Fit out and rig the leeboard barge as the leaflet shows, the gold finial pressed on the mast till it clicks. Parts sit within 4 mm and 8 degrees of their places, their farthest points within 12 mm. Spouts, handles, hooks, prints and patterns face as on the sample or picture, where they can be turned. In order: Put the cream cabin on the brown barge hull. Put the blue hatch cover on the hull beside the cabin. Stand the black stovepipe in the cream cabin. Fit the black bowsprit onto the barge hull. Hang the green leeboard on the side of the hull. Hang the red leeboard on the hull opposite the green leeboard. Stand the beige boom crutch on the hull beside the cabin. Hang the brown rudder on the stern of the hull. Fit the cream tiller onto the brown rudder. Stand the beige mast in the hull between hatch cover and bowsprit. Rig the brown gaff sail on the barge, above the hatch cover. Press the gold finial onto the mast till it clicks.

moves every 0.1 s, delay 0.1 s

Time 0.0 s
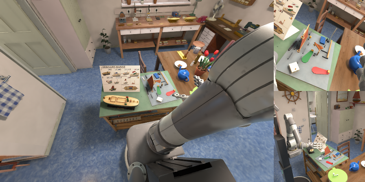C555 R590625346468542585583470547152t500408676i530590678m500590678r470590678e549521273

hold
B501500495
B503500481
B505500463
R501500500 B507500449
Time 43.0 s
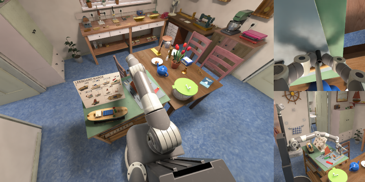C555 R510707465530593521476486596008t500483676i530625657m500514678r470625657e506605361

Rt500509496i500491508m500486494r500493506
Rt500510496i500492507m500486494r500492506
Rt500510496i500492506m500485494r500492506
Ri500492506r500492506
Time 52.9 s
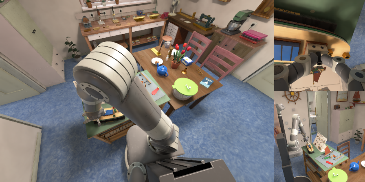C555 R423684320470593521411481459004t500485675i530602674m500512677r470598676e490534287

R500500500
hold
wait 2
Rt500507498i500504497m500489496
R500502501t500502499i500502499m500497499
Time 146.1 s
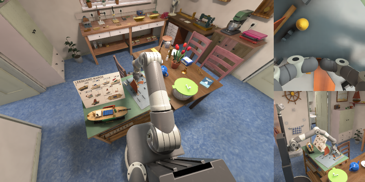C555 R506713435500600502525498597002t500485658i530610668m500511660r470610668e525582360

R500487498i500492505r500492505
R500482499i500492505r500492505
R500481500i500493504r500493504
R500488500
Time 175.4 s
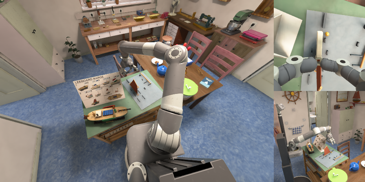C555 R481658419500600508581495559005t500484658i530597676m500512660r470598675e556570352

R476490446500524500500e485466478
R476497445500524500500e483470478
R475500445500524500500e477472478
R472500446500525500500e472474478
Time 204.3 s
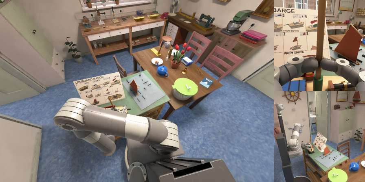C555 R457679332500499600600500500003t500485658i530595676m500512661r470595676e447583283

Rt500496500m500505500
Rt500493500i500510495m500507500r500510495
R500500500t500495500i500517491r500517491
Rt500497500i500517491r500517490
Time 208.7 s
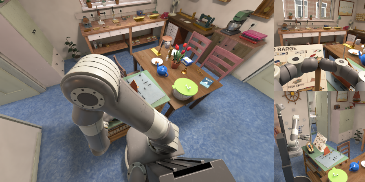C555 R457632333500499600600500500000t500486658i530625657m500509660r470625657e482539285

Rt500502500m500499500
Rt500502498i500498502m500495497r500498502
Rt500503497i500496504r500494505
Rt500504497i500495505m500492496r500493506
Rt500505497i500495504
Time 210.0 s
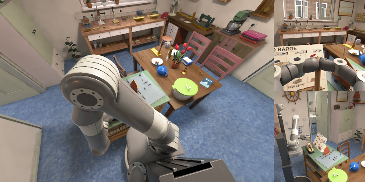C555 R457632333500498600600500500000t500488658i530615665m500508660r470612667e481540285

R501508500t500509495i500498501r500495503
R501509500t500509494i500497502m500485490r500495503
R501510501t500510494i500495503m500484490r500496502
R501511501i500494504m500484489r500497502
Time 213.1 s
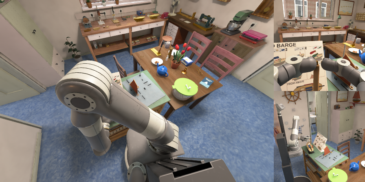C555 R457637333500499600600500500012t500480659i530602672m500515660r470602673e476544285

Rt500498499i500515489m500503500r500515489
Rt500503499i500511491r500513490
Ri500509493r500510492
Rr500506495
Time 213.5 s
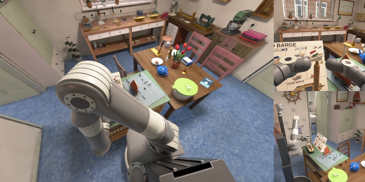C555 R457637333500499600600500500023t500475658i530621660m500521660r470621660e476544285

Rt500502500
Ri500501499
R500500499
R500499493
R500498485
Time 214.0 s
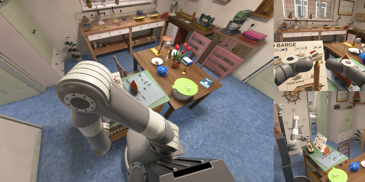C555 R457637332500499600600500500020t500477658i530624657m500520660r470624657e476544285

R501497481
R500497483
R500498491
hold
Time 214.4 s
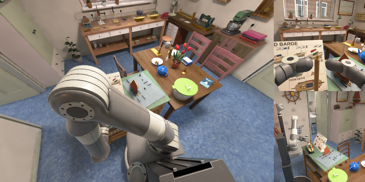C555 R457636326500499600600500500020t500477658i530625657m500521660r470624657e476543279

hold
R500500500
hold
R499495501499501500500
R496486504498503500500e516489509
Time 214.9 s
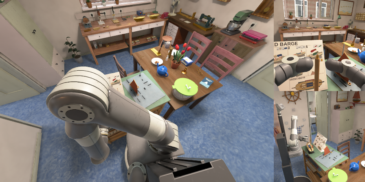C555 R457636325500499600600500500020t500477658i530625657m500521660r470624657e476543279

R492474510496506501500e530481513
R488461517493509501500e544474513
R489459526492508500500e550473510
R496469537491503500500e549477507
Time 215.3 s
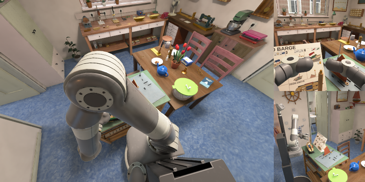C555 R454625329509505599600500491020t500477658i530625657m500521660r470624657e489534283

R501479545491499500500
R506489551492495500500
R511497554492491500500
R514501557491489500500
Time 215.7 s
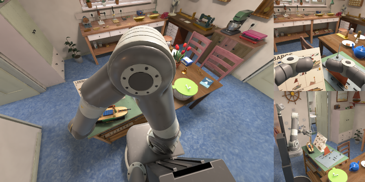C555 R454615348510518598599499490020t500477658i530625657m500521660r470624657e509526285

R514503557491489500500
R514504558491489500500
R515505559491488500500
R518506558490488499500
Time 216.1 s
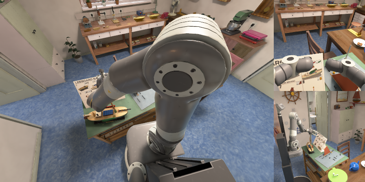C555 R459616374496530595600498505020t500477658i530625657m500521660r470624657e524522282

R520508556489488499500
R524510551488488499500
R529513545487489497500
R528512531489491497500
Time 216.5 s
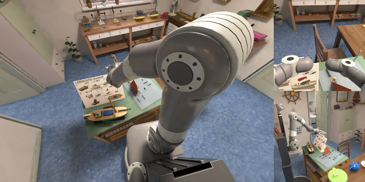C555 R467619399480544587597499523020t500477658i530625657m500521660r470624657e529522283

R522510517491494498500
R517509509493496498500
R515508509494496498500
R515508510494496498500
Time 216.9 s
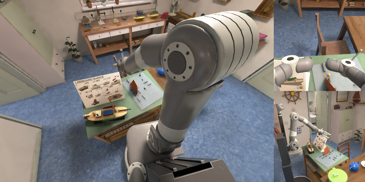C555 R477623408474556578594498533020t500477658i530625657m500521660r470624657e531522286

R516508509494497498500
R520511508491496497500
R526517507487494494500
R532522508484493492500
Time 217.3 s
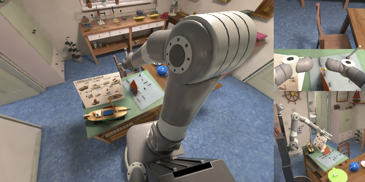C555 R484627412472565570592498539020t500477658i530625657m500521660r470624657e534523290

R528526503481493490500
R523530494479495488500
R519533487478496485500
R515538480476497482500
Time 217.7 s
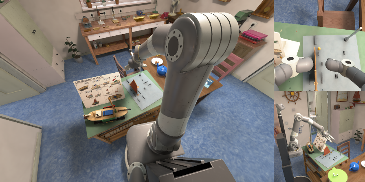C555 R496639412477585546588497548020t500477658i530625657m500521660r470624657e535525300

R510540476475498481500e484517537
R506538478479498483500
R504534483484499487500
R501529489490500493500
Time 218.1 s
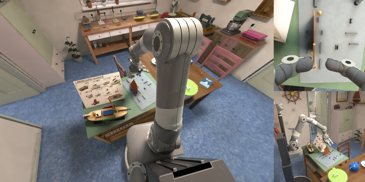C555 R502656402500599514584493554020t500477658i530625657m500521660r470624657e529532315

R500523495496500497500
R500513498
hold
R499500499500500500500
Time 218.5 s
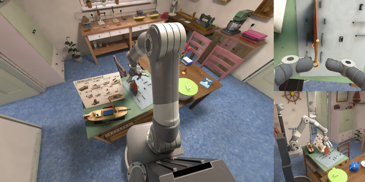C555 R503666399507600505584492554020t500477658i530625657m500521660r470624657e526536322

hold
R500502500
R500509500
R499517500499500500500
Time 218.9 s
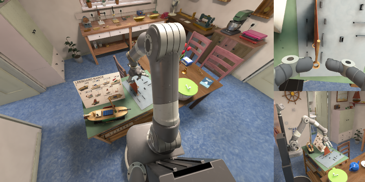C555 R503666399507600505584492554020t500477658i530625657m500521660r470624657e525537322

R499522500
R499523500
R500522500
R500522500
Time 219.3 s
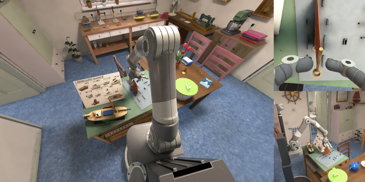C555 R502675399507600503584493554020t500477658i530625657m500521660r470624657e524540327

R500521500
R500517500
R500509499
hold
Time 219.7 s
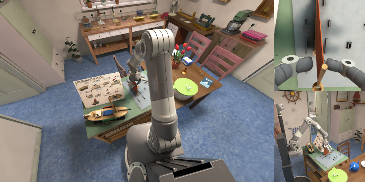C555 R502684399507600503584492554020t500477658i530625657m500521660r470624657e522544332

hold
Rt500505500m500495500
hold
Rm500495500
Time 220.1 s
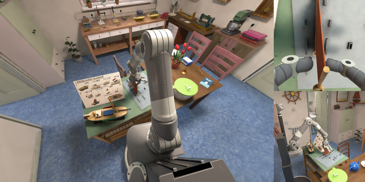C555 R502684399507600504584492554019t500478658i530625657m500520660r470624657e522544332

Rt500504500m500495500
Rt500503500m500495500
Rt500504500m500495500
Rt500504499m500495500
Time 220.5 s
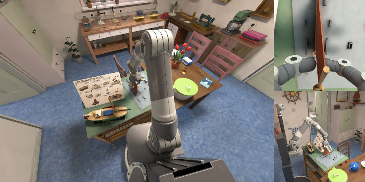C555 R502684399507600504584492554008t500483658i530625657m500514660r470624657e522544332

Rt500504499m500495500
Rt500504499m500496500
Rt500504500m500497500
Rt500501499i500499501m500497498r500499501
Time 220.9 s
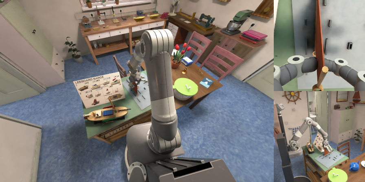C555 R502684399507600504584492554000t500486658i530625657m500509660r470624657e522544332

Rt500504497i500494505m500491495r500494505
Rt500506495i500493506m500486491r500493506
Rt500507495i500493506r500492506
Rt500508496i500492506m500487492r500492506
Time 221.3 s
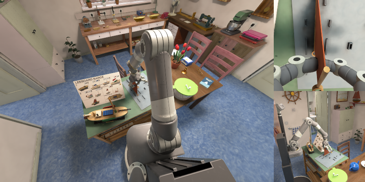C555 R502684399507600504584492554000t500487657i530621660m500507660r470620661e522544332

Rt500508496i500492506r500492506
Ri500492506r500492505
Ri500492505r500492505
Ri500492505r500492505
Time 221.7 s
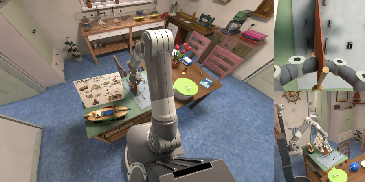C555 R502684399507600504584492554000t500488657i530612667m500507659r470611667e522544332

R500498500i500492505r500492505
R500491500i500492505r500492505
R500483500i500493504r500493504
R500480500
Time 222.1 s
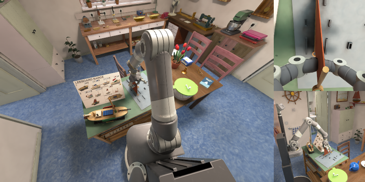C555 R502683399507600504584492554000t500488657i530603673m500507659r470602673e522544331

R500482500
R500490500
hold
R500500500i500498500r500499500
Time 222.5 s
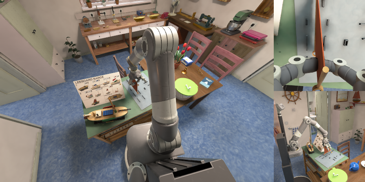C555 R502676399507600504584492554000t500488657i530599675m500507659r470598675e523540327

hold
R500498499500499500500
R499490496500498500500i500498501r500498501
R498479491500498500500
